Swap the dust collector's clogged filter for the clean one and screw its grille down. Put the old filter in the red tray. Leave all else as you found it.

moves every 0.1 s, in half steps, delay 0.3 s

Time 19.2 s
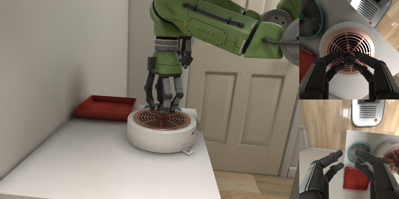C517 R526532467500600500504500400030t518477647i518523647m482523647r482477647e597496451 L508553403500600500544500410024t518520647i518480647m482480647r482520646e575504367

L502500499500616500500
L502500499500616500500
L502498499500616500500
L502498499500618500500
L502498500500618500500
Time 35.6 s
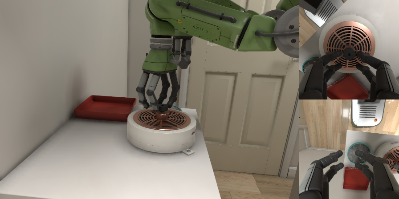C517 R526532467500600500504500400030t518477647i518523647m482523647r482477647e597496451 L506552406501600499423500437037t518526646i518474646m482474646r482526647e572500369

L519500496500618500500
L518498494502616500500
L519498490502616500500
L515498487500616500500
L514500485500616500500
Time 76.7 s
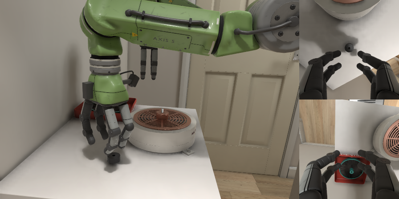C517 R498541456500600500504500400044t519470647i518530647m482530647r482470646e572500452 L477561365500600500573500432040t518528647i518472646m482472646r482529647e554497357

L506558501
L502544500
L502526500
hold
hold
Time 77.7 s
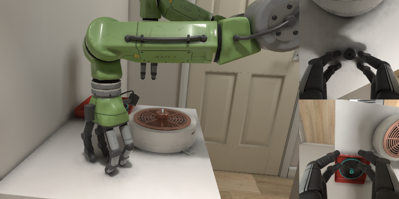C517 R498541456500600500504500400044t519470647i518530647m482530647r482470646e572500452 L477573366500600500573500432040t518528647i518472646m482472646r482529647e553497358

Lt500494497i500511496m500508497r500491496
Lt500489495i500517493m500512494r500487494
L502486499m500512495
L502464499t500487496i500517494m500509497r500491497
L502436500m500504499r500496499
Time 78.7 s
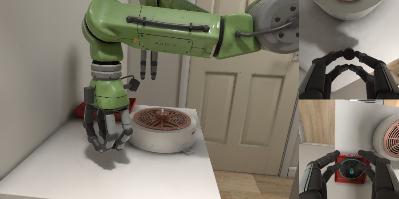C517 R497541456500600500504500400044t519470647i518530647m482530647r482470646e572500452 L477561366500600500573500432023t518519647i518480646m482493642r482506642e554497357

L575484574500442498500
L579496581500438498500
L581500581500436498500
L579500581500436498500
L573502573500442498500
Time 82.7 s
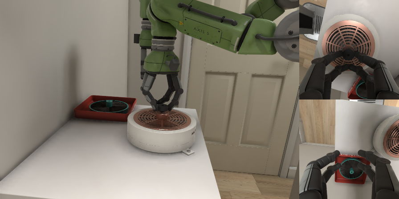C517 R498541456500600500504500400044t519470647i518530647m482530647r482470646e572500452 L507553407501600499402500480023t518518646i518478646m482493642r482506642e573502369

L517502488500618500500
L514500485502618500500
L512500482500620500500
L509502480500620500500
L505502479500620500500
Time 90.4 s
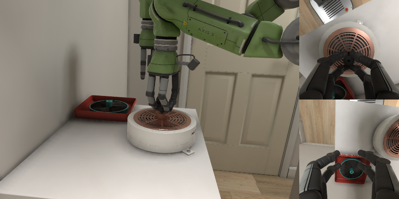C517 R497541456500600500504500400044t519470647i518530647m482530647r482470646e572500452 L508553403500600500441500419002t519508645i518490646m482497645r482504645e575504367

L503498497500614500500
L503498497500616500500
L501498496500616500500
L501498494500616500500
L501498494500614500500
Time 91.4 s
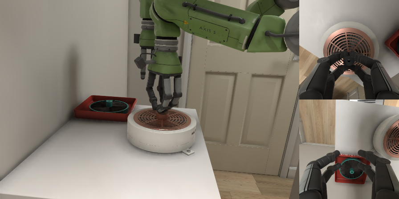C517 R498541456500600500504500400044t519470647i518530647m482530647r482470646e572500452 L509553403501600500453500588002t519508645i518490646m482497645r482504646e576500367

L499498496500616500500
L499498498502616500500
L499498498502608500500e498500500
L499498498500570502500
L499498498500528502500
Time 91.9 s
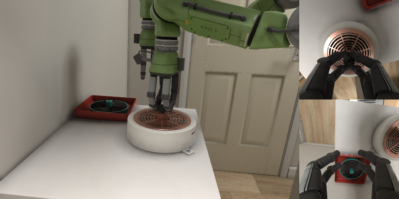C517 R498541456500600500504500400044t519470647i518530647m482530647r482470646e571500452 L509553403501600500551500586002t519508645i518490646m482498645r482504646e576498367

hold
hold
L499498498500496500500i500518492m500515492
L499498498500494500500t499495497i500512495m500508495r500489494
L499498498500494500500t499504500i500500499m500494500r500504499
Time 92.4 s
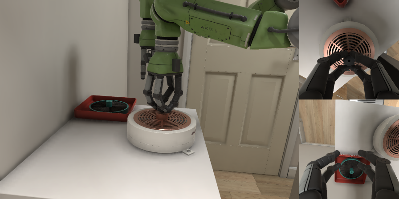C517 R498541456500600500504500400044t519470647i518530647m482530647r482470646e571500452 L509553403500600500581500558002t519508645i518490646m482498645r482505646e576498366

L498498500500486502500t499510502i500491501m500484502r500514501
L500498500500450502500t499510501i500490501m500482502r500516501
L500496500500410502500t499510501i500489501m500481503r500516501
L500498500500388500500t500504500i500495500r500508500
L500498500500382500500t500501500i500499500m500497500r500501500
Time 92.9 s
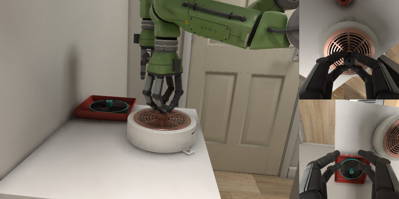C517 R498541456500600500504500400044t519470647i518530647m482530647r482470646e571500452 L509553403500600500576500565012t519515646i518486646m482492645r482511646e576498366

L502500499500382500500t500498500m500501500
L502498499500384500500m500503500
L502498499500384500500t500499500
L502500499500384500500
L502500499500384500500
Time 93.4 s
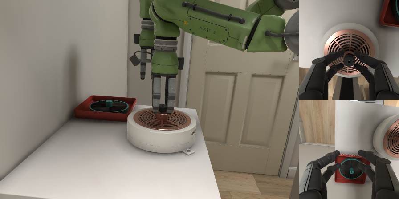C517 R497541456500600500504500400044t519470647i518530647m482530647r482470646e571500452 L508553403500600500488500599024t518520646i518480647m482479647r482521646e576500367

L502498499500384500500
L502498499500384500500
L502498500500382500500
L502500499498382500500
L502500499498384500500
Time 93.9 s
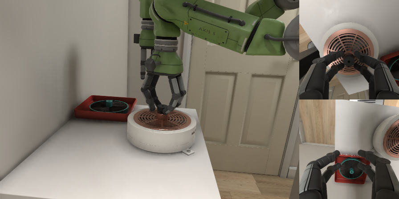C517 R497541456500600500504500400044t519470647i518530647m482530647r482470646e571500452 L508553403500600500409500542023t518520646i518480647m482480647r482520646e575502367

L502498499500384500500
L502498500500384500500
L500498498500384500500
L500498498500384500500
L502500499500384500500
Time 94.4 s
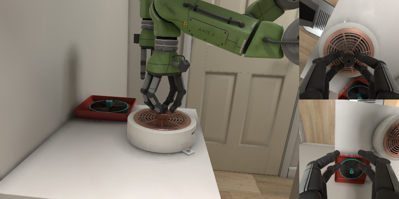C517 R498541456500600500504500400044t519470647i518530647m482530647r482470646e571500452 L508553403500600500424500435023t518520646i518480647m482480647r482520646e575504367

L502498500500382500500
L502500499500382500500
L502500499500384500500
L502498499500384500500
L502498499500384500500
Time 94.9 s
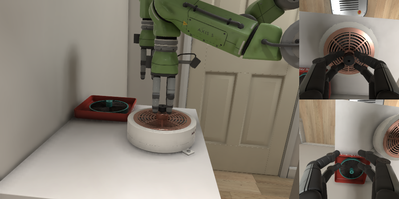C517 R498541456500600500504500400044t519470647i518530647m482530647r482470646e571500452 L508553403500600500506500400023t518520646i518480647m482480647r482520646e575505367

L502498499500382500500
L502498499500384500500
L502498500500384500500
L502500499500390500500
L500498498500428502500
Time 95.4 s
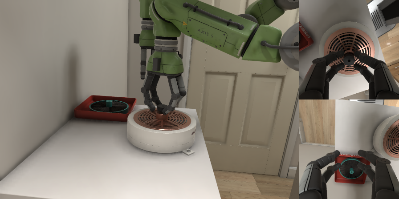C517 R498541456500600500504500400044t519470647i518530647m482530647r482470646e571500452 L508553403500600500589500454023t518520646i518480647m482480647r482520646e575506367

hold
L502498499500496500500
hold
hold
L502500500500502500500t500498500i500503500m500503500r500498500
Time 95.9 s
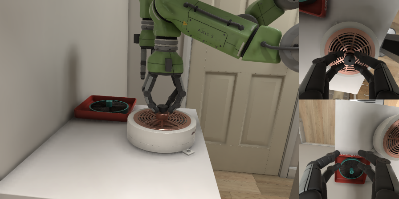C517 R498541456500600500504500400044t519470647i518530647m482530647r482470646e571500452 L508553403500600500599500514023t518520646i518480647m482480647r482520646e575507367

L502500500500504500500t500495500i500505500m500505500r500496500
L502498500500506500500i500505500m500505500r500496500
L502498499500506500500t500495500i500505500m500505500r500496500
L502498499500506500500t500495500i500505500m500505500r500496500
L502500499500514500500t500495500i500505500m500505500r500496500
L502498499500550500500t500501500i500505500m500505500r500496500
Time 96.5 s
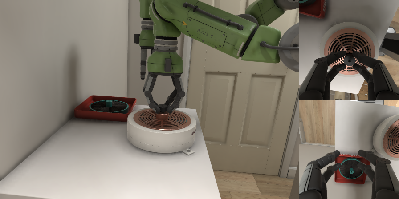C517 R497541456500600500504500400044t519470647i518530647m482530647r482470646e571500452 L508553403500600500599500511014t518515646i518484647m482485647r482517646e575507367

L500498498500588500500t500501500i500505500m500506500r500496500
L500500498502610500500i500503500m500500499r500496500
L502500499502616500500i500500499r500495500
L502500499500616500500t500495498i500508496m500507497r500493497
L502500499500616500500t500490496i500516493m500516494r500487494
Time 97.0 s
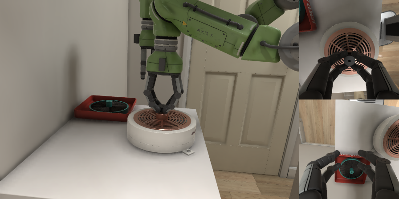C517 R497541456500600500504500400044t519470647i518530647m482530647r482470646e571500452 L508553403500600500595499469007t518513647i518490647m482492647r482512647e574506367

L502498499500616500500t500486494i500522490m500522490r500482490
L502498499500616500500
L502498499500616500500i500520490
L503498497502618500500
L501498496501618502500
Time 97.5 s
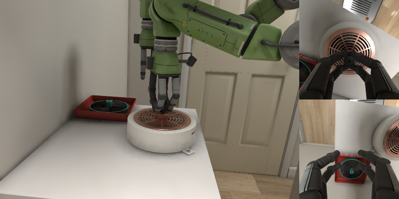C517 R497541456500600500504500400044t519470647i518530647m482530647r482470646e571500452 L508553403501600500523500403001t519509645i518492646m482495645r482508645e575506367

L501498496500616502500
L501498496500616502500
L499498496500616500500
L499498496500616500500
L499498496500616502500
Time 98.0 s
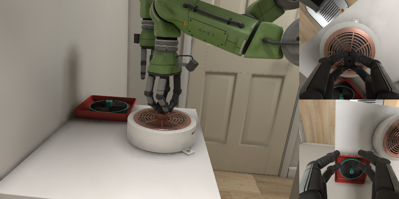C517 R498541456500600500504500400044t519470647i518530647m482530647r482470646e572500452 L509553403500600500428500430001t519508645i518492646m482496645r482508645e575504367

L499498496500618502500
L497498497500618500500
L497498497502616500500
L499498498502616500500
L499498498501616502500
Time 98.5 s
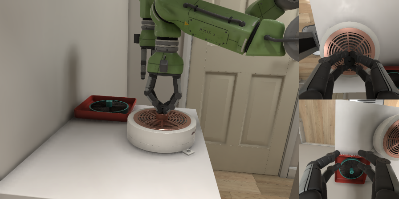C517 R498541456500600500504500400044t519470647i518530647m482530647r482470646e571500452 L509553403500600499403501525000t519508645i518492646m482496645r482508645e576503367

L498498500500616502500
L498498500500616500500
L498498500502618500500
L498498500502618500500
L500498502502616500500
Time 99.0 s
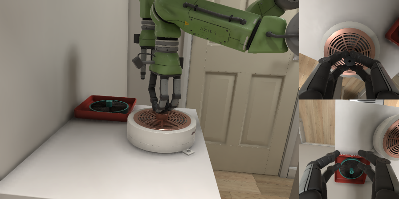C517 R498541456500600500504500400044t519470647i518530647m482530647r482470646e571500452 L509553403500600499471501596000t519508645i518492646m482496645r482508645e576500367

L500498502500616500500
L500498502500610500500
L501498502500572500500
hold
hold
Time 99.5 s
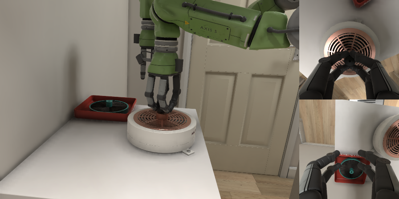C517 R497541456500600500504500400044t519470647i518530647m482530647r482470646e571500452 L508553403500600499566500575000t519508645i518492646m482496645r482508645e576498366

hold
L502498500502498500500t499492496i500517492m500514493r500486494
L502498500502496500500t499500499i500506497m500502498r500496498
L501498502500494500500t499508501i500493500m500489501r500507501
L501498502500486500500t499510501i500488500m500485501r500511501
L501498502500450500500t499510501i500488500m500484501r500512501
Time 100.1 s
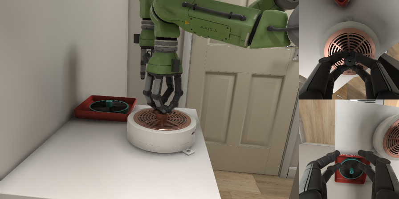C517 R497541456500600500504500400044t519470647i518530647m482530647r482470646e571500452 L508553403500600500581500559000t519508645i518492646m482496645r482508645e576497366

L502498500500410500500i500491501m500488501r500510501
L502500499500388500500t500502501i500497501m500496501r500503501
L500498498500384500500
L502498499500382500500t500499500i500501500m500502500
L502498499500382500500
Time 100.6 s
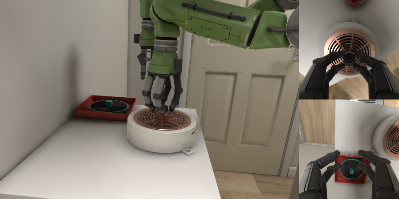C517 R498541456500600500504500400044t519470647i518530647m482530647r482470646e571500452 L508553403500600500557500582024t518520646i518480646m482480646r482520646e576498367

L502500499500384500500
L502498499500384500500
L502500499498384500500
L502498500498382500500
L502498500500384500500
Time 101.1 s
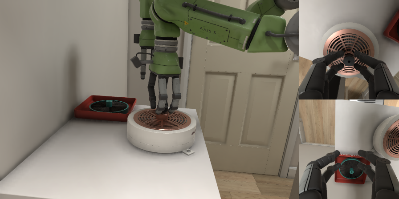C517 R498541456500600500504500400044t519470647i518530647m482530647r482470646e571500452 L508553403500600500459500591024t518520647i518480647m482480647r482520647e576500367

L502500499500384500500
L500498498500384500500
L502498499500382500500
L502498499500382500500
L502500499500384500500
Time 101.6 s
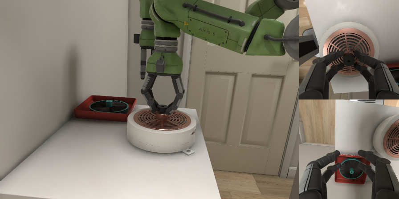C517 R497541456500600500504500400044t519470647i518530647m482530647r482470646e571500452 L508553403500600500401500512024t518520647i518480647m482480647r482520647e575502367

L502500499500384500500
L502498500500384500500
L500498500500384500500
L500498498500384500500
L502500499500382500500
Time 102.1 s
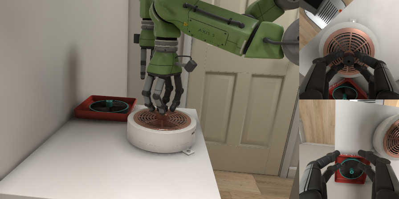C517 R498541456500600500504500400044t519470647i518530647m482530647r482470646e571500452 L508553403500600500438500421024t518520647i518480647m482480647r482520647e575504367

L502498499500382500500
L502500499500384500500
L500498498500384500500
L502500499500384500500
L502498499500382500500
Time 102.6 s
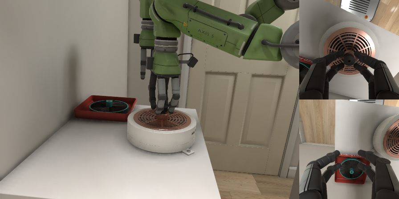C517 R497541456500600500504500400044t519470647i518530647m482530647r482470646e571500452 L508553403500600500536500407024t518520647i518480647m482480647r482520647e575506367

L502498500500382500500
L502498499500390500500
L502500499500430500500
L502498499500472500500
hold
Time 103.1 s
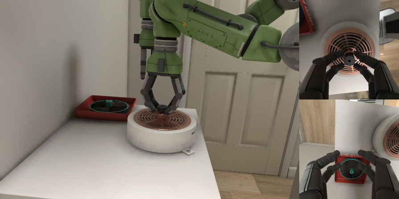C517 R498541456500600500504500400044t519470647i518530647m482530647r482470646e571500452 L508553403500600500599500483024t518520647i518480647m482480647r482520647e575506367

hold
L502500499500502500500t500497500i500503500m500503500r500496500
L500498498500504500500t500495500i500505500m500505500r500494500
L500498498500506502500t500495500i500505500m500505500r500494499
L502498499500506502500t500495500i500505500m500505500r500494499
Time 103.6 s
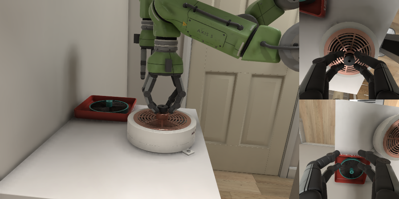C517 R498541456500600500504500400044t519470647i518530647m482530647r482470646e571500452 L508553403501600500599499514023t518520647i518480647m482480647r482520647e575507367

L502498499500506500500t500495500i500505500m500505500r500494500
L502498499500514500500t500499500i500505500m500505500r500495500
L500498498500550500500t500501500i500505500m500505500r500495500
L500500498500588500500i500506500m500505500r500500499
L502500499502610500500t500496499i500504498m500503499r500495498
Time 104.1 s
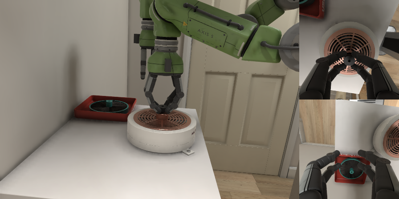C517 R498541456500600500504500400044t519470647i518530647m482530647r482470646e571500452 L508553403500600500600500509010t518513647i518487647m482487647r482512647e575507367

L502500499500616500500t500491497i500511495m500509496r500488495
L502498499500618500500t500486494i500517490m500515491r500481491
L502498499500616500500t500487494i500519490m500517491r500481490
L502498499500616500500t500487494i500519490r500481490
L502496499500616500500t499489495i500519491r500482491
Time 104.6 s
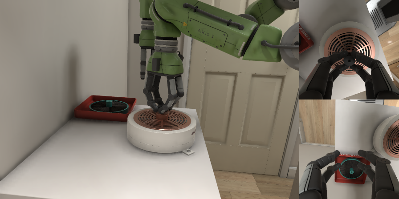C517 R497541456500600500504500400044t519470647i518530647m482530647r482470646e571500452 L508553403500600500575500434004t519511646i518490647m482493646r482509646e575506367

L502496499500616500500
L502496499500616500500
L502496499500618500500
L503496497500618500500
L501496496500616500500
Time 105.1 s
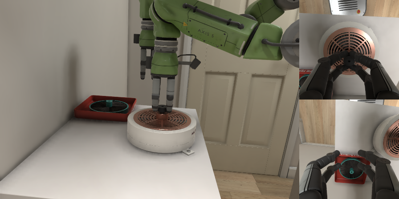C517 R497541456500600500504500400044t519470647i518530647m482530647r482470646e572500452 L508553403500600500482500402001t519508645i518491646m482494645r482507645e575505367

L501496496500616500500
L501496496502616500500
L501496496502616500500
L501496496500616500500
L501496496500616502500
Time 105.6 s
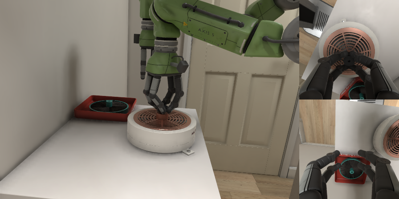C517 R498541456500600500504500400044t519470647i518530647m482530647r482470646e572500452 L508553403501600500406500465001t519508645i518491646m482494645r482507645e575503367

L501496496500618502500e500498500
Re500492500 L501496496501618502500e500504500
L499496496500616500500
L499496498500616500500
L499496498500616500500
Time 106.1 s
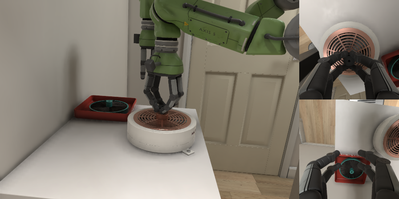C517 R498541456500600500504500400044t519470647i518530647m482530647r482470646e571500452 L509553403500600500421501562001t519508645i518491646m482494645r482507645e576502367

L499496498502616500500
L499498498502616500500
L499496498502616500500
L499496498500616502500
L500498500500610502500
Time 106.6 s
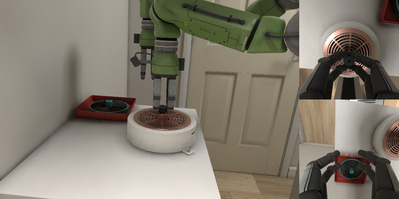C517 R498541456500600500504500400044t519470647i518530647m482530647r482470646e572499452 L509553403501600500511500599001t519508645i518491646m482494645r482507645e576500367

L500496500500572500500
hold
L500496500502506500500t499492496i500516493m500512494r500485493
Lt499493497i500514494m500510495r500487494
Lt499492496i500516493m500512494r500485493
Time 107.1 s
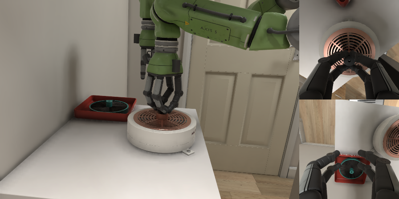C517 R498541456500600500504500400044t519470647i518530647m482530647r482470646e572499452 L509553403500600499581500559000t519508645i518491646m482494645r482507645e576498366

L500498500500498500500t499491496i500517492m500513494
L500498500500496500500t499496497i500510494m500507496r500491495
L500496500500494500500t499505500i500498499m500495500r500503499
L500498500500494500500t499510501i500490501m500487502r500511501
L500498500500488500500t499510501i500489501m500486502r500512501
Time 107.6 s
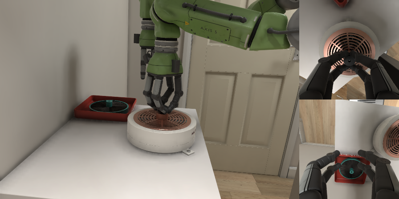C517 R498541456500600500504500400044t519470647i518530647m482530647r482470646e572499452 L509553403500600500581500558001t519508645i518491646m482494645r482507646e576498366

L502498500500450500500t500509501i500490501m500487502r500512501
L504498499500410500500t500503501i500496501m500495501
L504500499500388500500i500499500m500499500r500502500
L502500499500384500500t500499500r500499500
L502500499498384500500
